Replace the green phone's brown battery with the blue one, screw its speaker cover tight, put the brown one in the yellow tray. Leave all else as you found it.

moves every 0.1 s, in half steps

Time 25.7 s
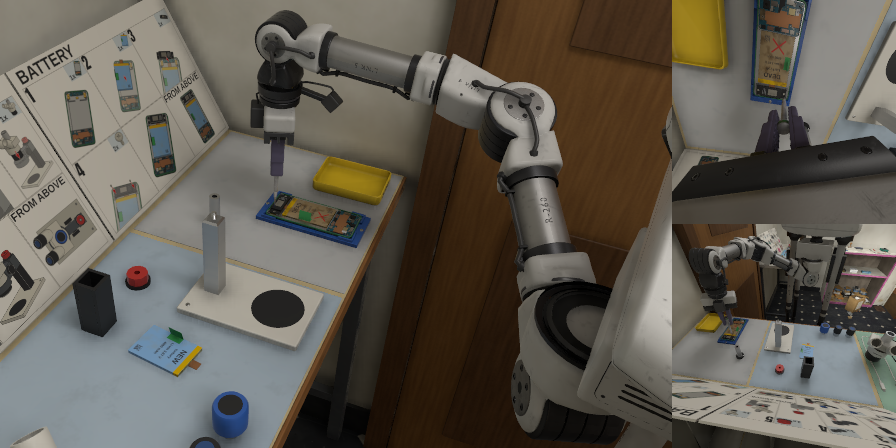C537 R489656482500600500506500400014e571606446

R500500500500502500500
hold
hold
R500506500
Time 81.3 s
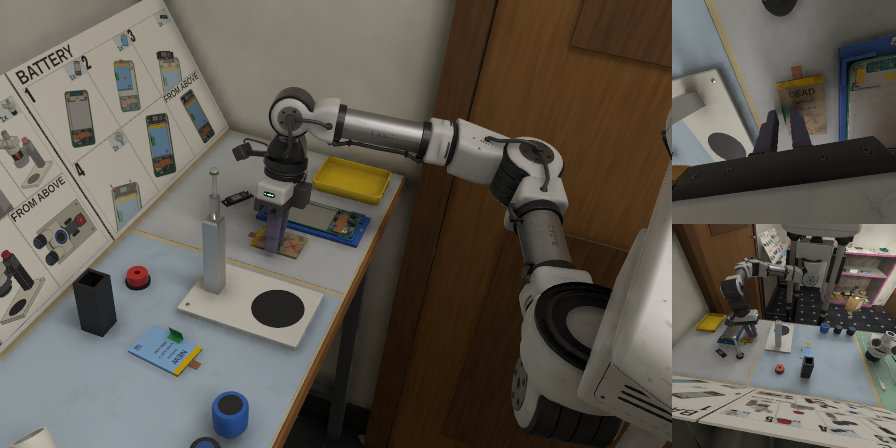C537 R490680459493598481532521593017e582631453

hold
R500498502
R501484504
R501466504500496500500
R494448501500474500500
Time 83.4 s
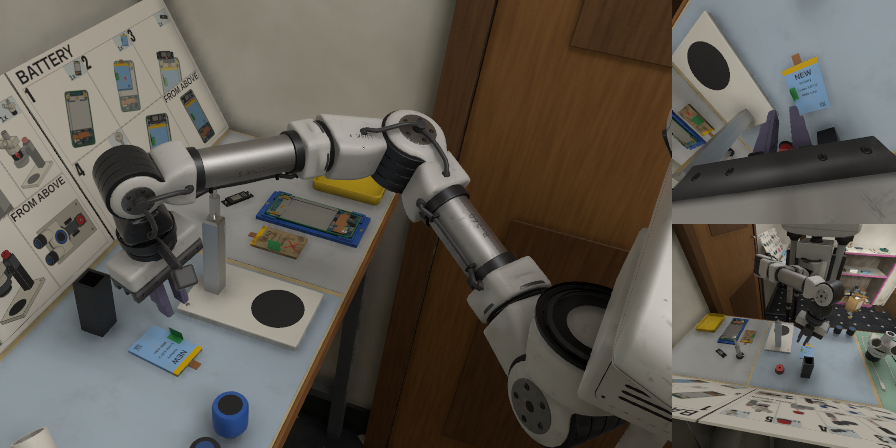C537 R459668408512598518446522419017e533616437

R505538479498458500500
R503520494498480500500
hold
R500500500
hold
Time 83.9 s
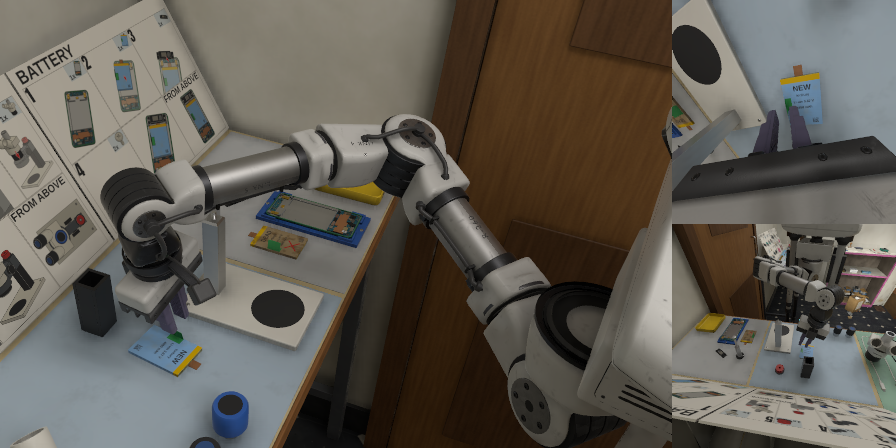C537 R460672406509598519457521412017e534618438

hold
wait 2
R498516500
R496530502500502500500
R499536504
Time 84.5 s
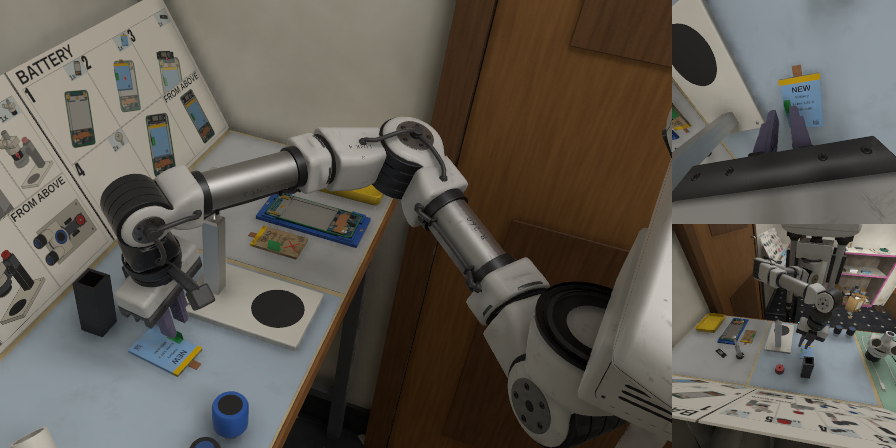C537 R459675407509598519457521412017e533620439

R501530504
R500518502
hold
R500500500
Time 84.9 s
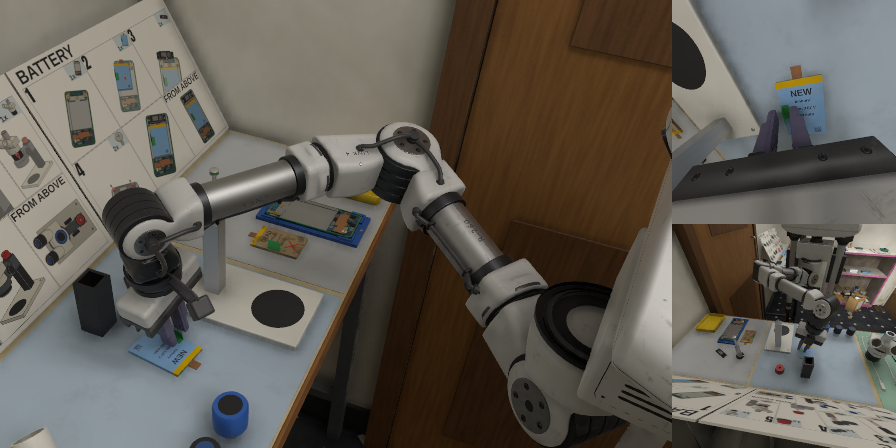C537 R459679407509598519456521412017e533622439

R502500500500500500483
hold
R500500500
hold
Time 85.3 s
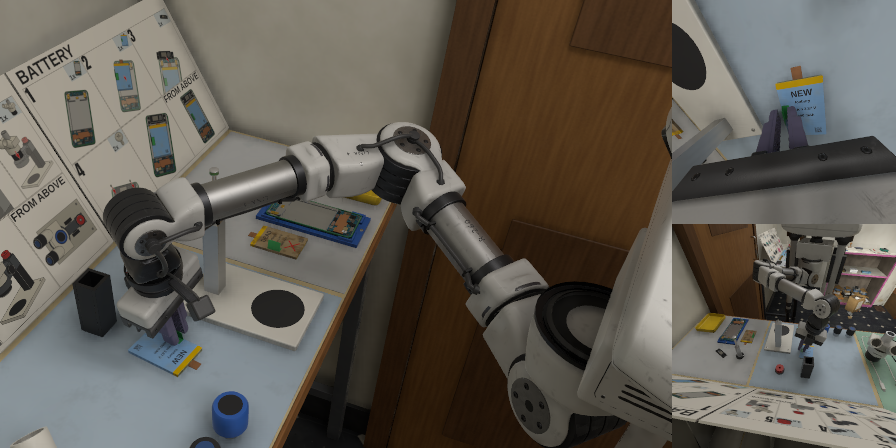C537 R459679407509598519456521412000e533622439

hold
hold
hold
hold
R500480500
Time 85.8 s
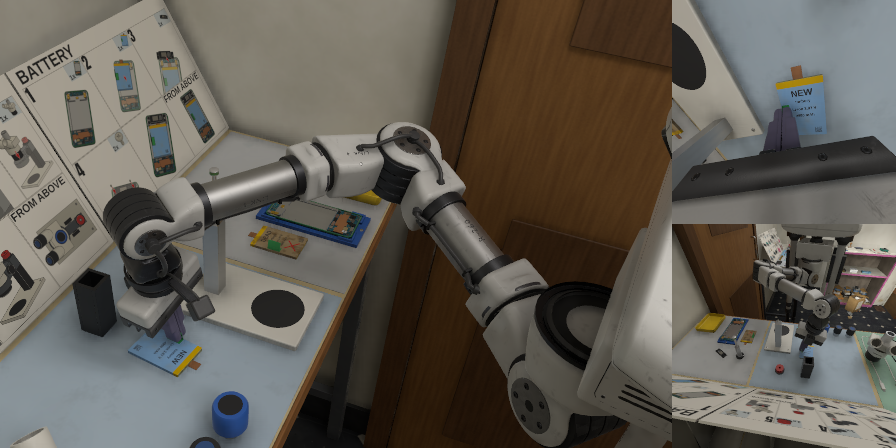C537 R459679407509598519456521412000e533622439

R500458500500504500500
R502432502502518500500
R506412501500534500500
R508390501500546500500
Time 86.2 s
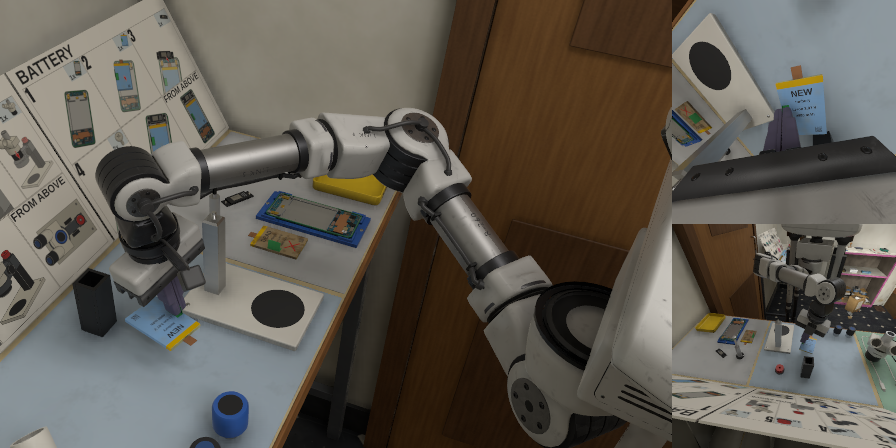C537 R460663407512598517442521421000e534615437

R510378501500554500500
R512374498500558500500
R516376500500560500500
R541388507500566498500
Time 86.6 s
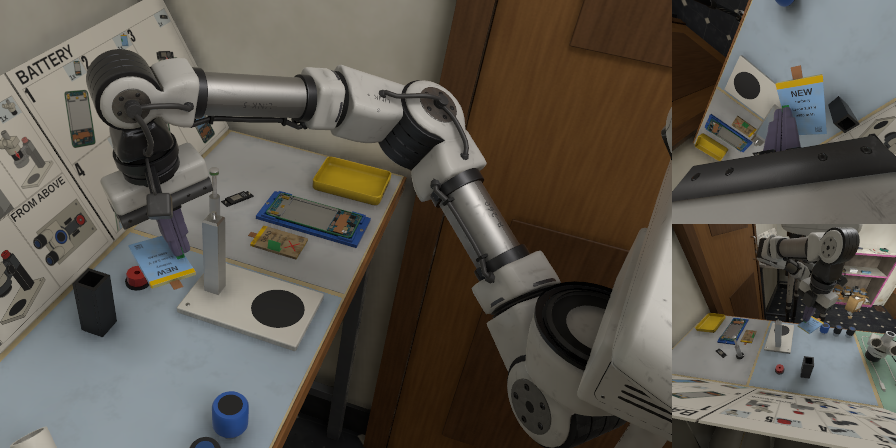C537 R466634408519598508411521458000e537600431

R571408515500572498500
R598442522500570500500
R614474528500566500500
R616494544500566498500e618502541
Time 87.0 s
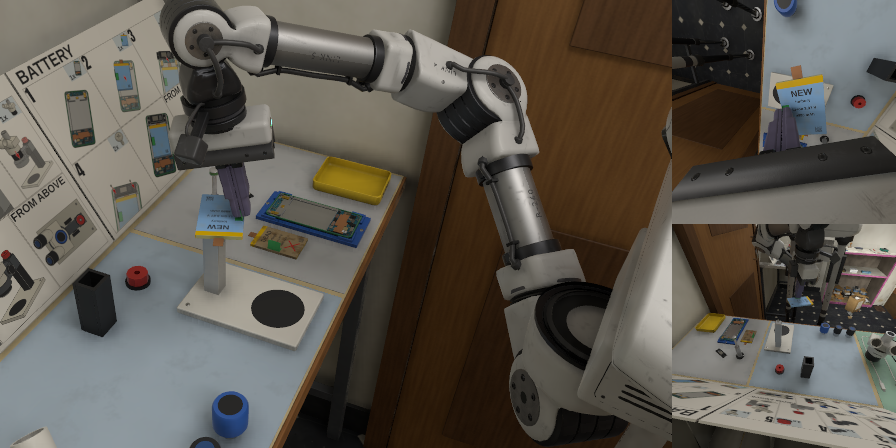C537 R485626412520598500402520500000e553594434

R605500563500566498500e612516538
R578502587500566498500
R550502608500564500500
R528502621500562500500
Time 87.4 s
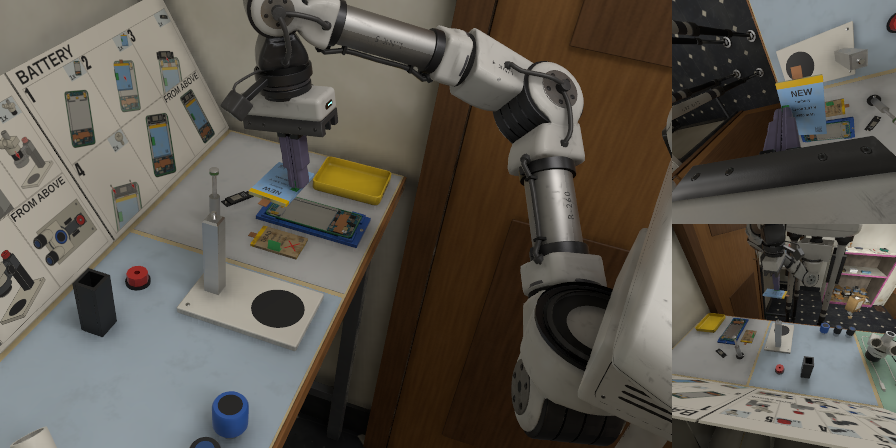C537 R500626432518598490413521545000e574596440

R516502625500560498500
R510502626500558498500
R508504626502558500500e498506502
R508520624502562500500e497510504
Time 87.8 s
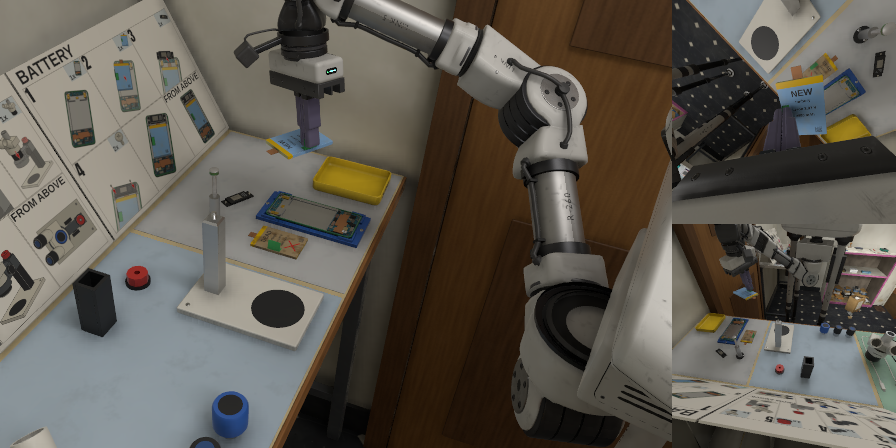C537 R502627458513598482441522578000e576598441

R507540614502566500500
R503576586502568500500
R501606558502568500500
R500622534502564500500
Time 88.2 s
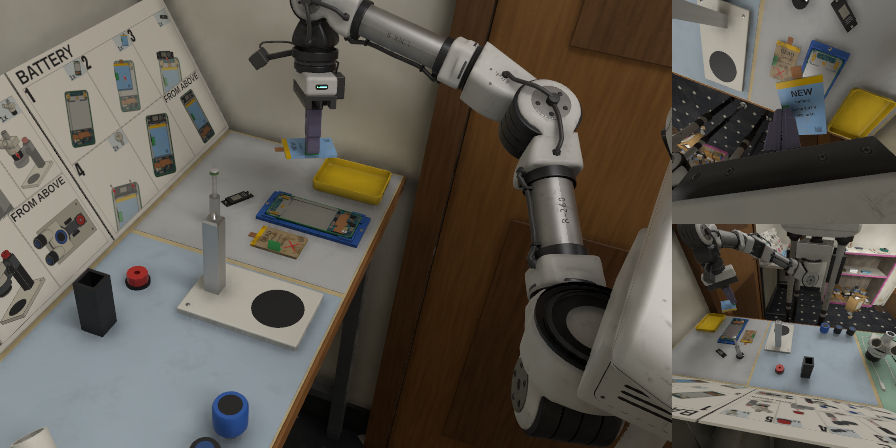C537 R503644475503598478486522597000e578604445

R499626520502558502500
R498624512502556502500
R497616510500552500500
R499590508500538500500
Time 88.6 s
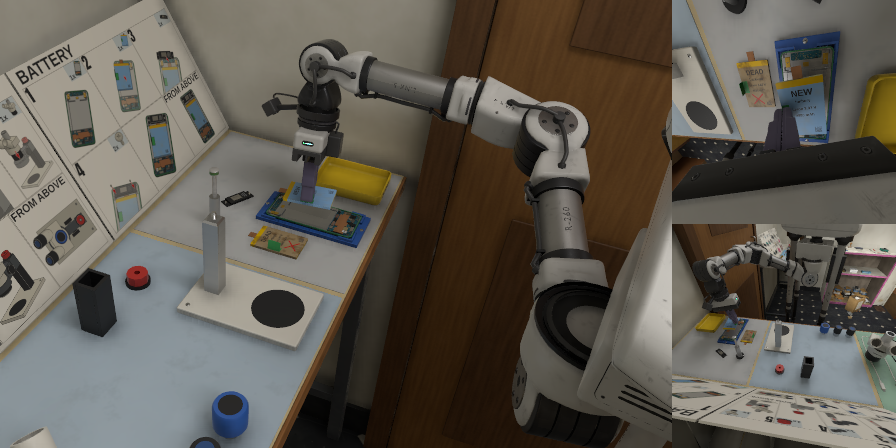C537 R502669477495598479524521595000e585614448

R499560506502524500500
R500528502502512502500
R500508500
R500500500500500500500
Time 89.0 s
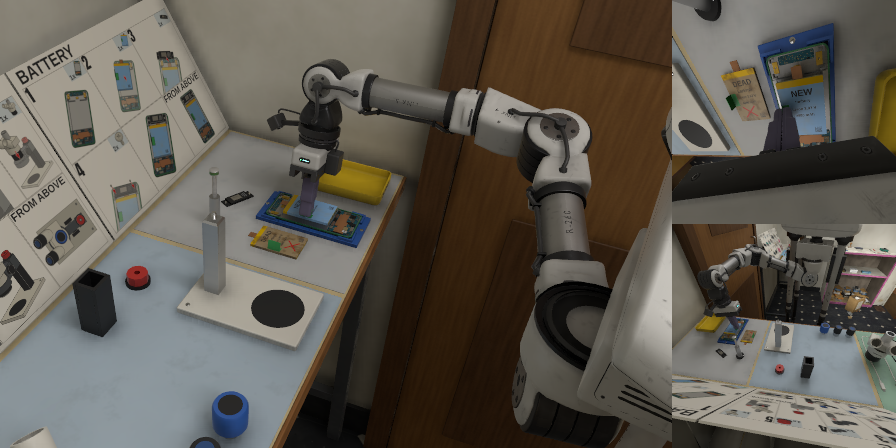C537 R502675478493598480532521593000e587617449

hold
hold
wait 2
R500504500
R498508500
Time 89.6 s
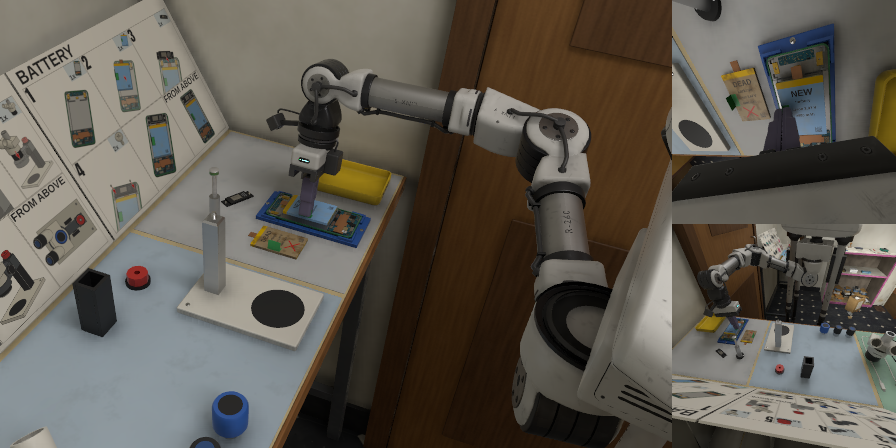C537 R502675478493598480531521593000e587617449

R498510500
R498510500
R500506500
hold
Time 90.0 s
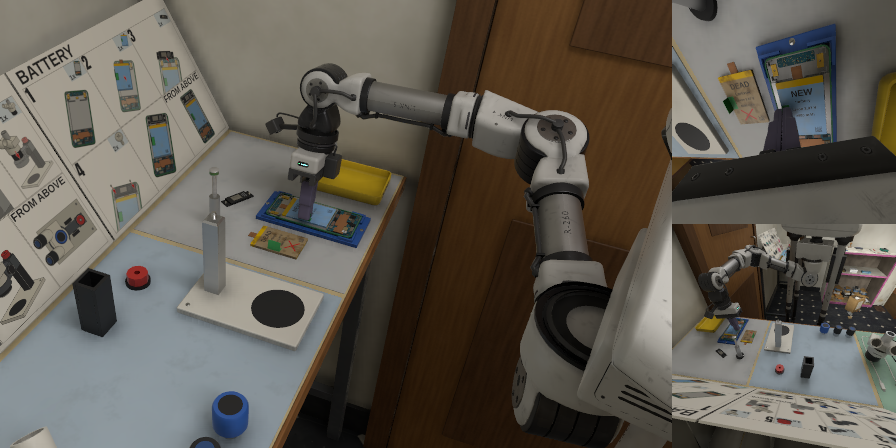C537 R502677478493598481531521593000e587618450

hold
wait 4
R500502500500502498517
hold
hold
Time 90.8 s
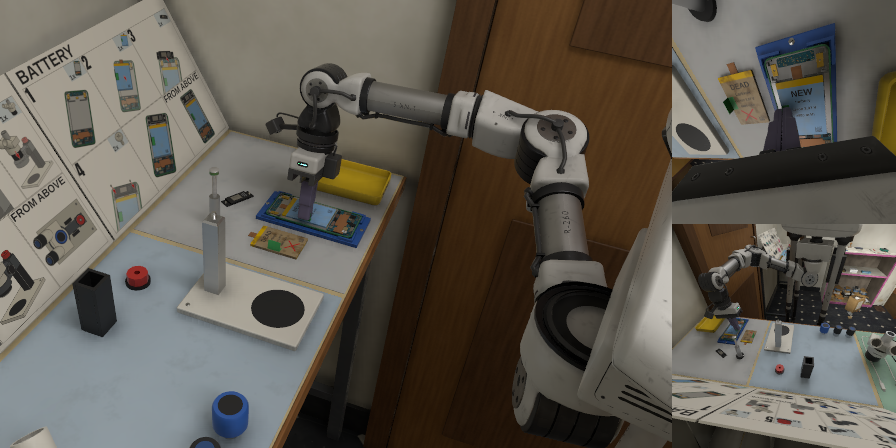C537 R502677478493598481532521592000e587617450

hold
hold
hold
R500492502
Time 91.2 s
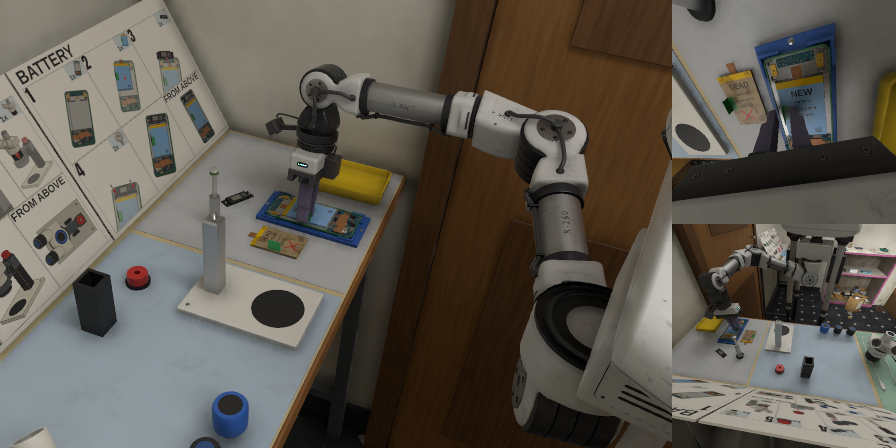C537 R502677478494598480532521592017e587618450

R501476506
R497460508502492500511
R489454511504478499500
R466458518508460499500
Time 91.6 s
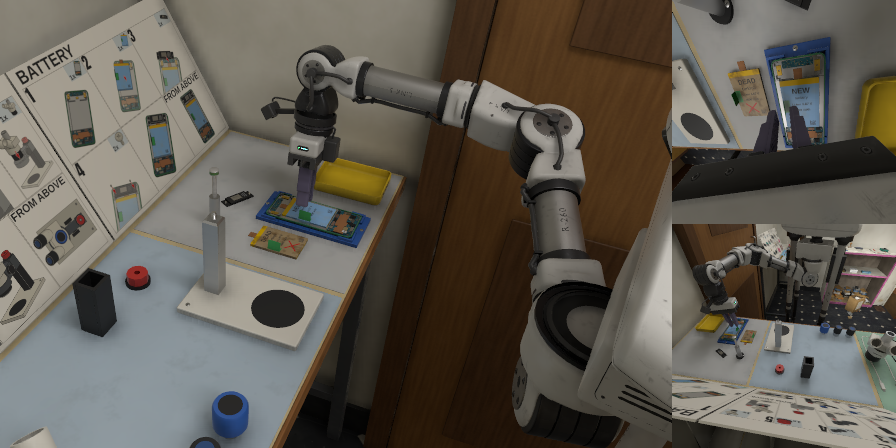C537 R501669480496598482522519596017e584615449

R438464532512440498500
R415478541514428500500
R401494547514424502500
R403516547515422504500
